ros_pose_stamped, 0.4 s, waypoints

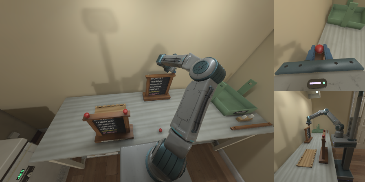R 670 -292 341, 27 -71 -64, -93 -36 0, 26. Base. Camera 4 139 800, 70 -10 -71, -14 -99 0
pose: {position: {x: 0.6695, y: -0.2920, z: 0.3411}, orientation: {x: 0.747, y: -0.514, z: 0.348, w: 0.239}}
gripper: {position: 0.0257}
base: {forward: 0.0000, left: 0.0000, turn_left: 0.000}

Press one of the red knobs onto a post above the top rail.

pose: {position: {x: 0.6697, y: -0.2919, z: 0.3296}, orientation: {x: 0.748, y: -0.513, z: 0.347, w: 0.238}}
gripper: {position: 0.0159}
